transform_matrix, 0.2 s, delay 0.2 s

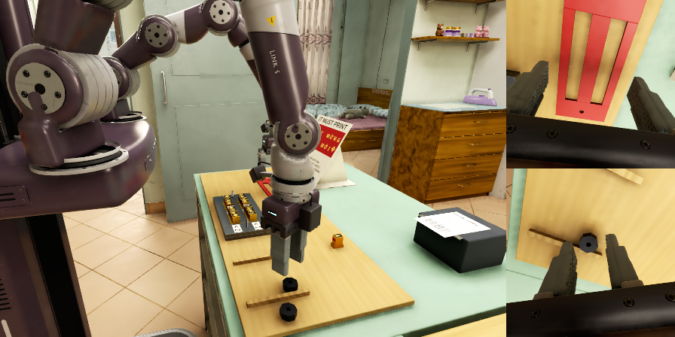R 370 -275 68, -1 1 -100, 84 54 0, 36. L 497 133 67, -1 1 -100, 100 1 -1, 94. Base. Camera 204 -662 375, 25 91 -32, 97 -26 0
right matrix: -0.540 0.842 -0.006 0.370 0.841 0.540 0.010 -0.275 0.011 0.000 -1.000 0.068; gripper: 0.036
left matrix: -0.008 1.000 -0.013 0.497 1.000 0.008 0.008 0.133 0.008 -0.012 -1.000 0.067; gripper: 0.094
base: 0.000 0.000 0.000

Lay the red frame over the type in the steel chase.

right matrix: -0.552 0.834 -0.008 0.371 0.834 0.552 0.002 -0.287 0.006 -0.006 -1.000 0.064
left matrix: -0.008 1.000 -0.011 0.497 1.000 0.008 0.005 0.132 0.005 -0.011 -1.000 0.064
base: 0.000 0.000 -0.001
